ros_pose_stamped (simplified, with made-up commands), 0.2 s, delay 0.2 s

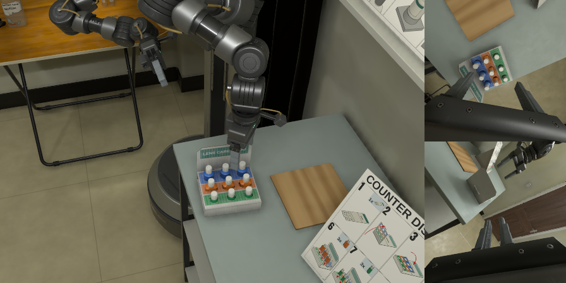R 306 180 1042, 27 93 -26, 35 16 92, 17. L 313 574 1060, 0 0 -100, 88 48 0, 90. Base. Camera 897 1197 1964, -43 -55 -71, -80 60 2
right_pose: {position: {x: 0.3061, y: 0.1800, z: 1.0419}, orientation: {x: -0.228, y: -0.760, z: -0.608, w: 0.006}}
right_gripper: {position: 0.0168}
left_pose: {position: {x: 0.3132, y: 0.5741, z: 1.0595}, orientation: {x: 0.509, y: 0.861, z: 0.002, w: 0.000}}
left_gripper: {position: 0.0897}
base: {forward: 0.0000, left: 0.0000, turn_left: 0.000}

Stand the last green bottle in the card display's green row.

right_pose: {position: {x: 0.3058, y: 0.1812, z: 1.0421}, orientation: {x: -0.227, y: -0.761, z: -0.607, w: 0.005}}
left_pose: {position: {x: 0.3139, y: 0.5733, z: 1.0623}, orientation: {x: 0.510, y: 0.860, z: 0.001, w: 0.001}}
base: {forward: -0.0001, left: 0.0000, turn_left: 0.000}
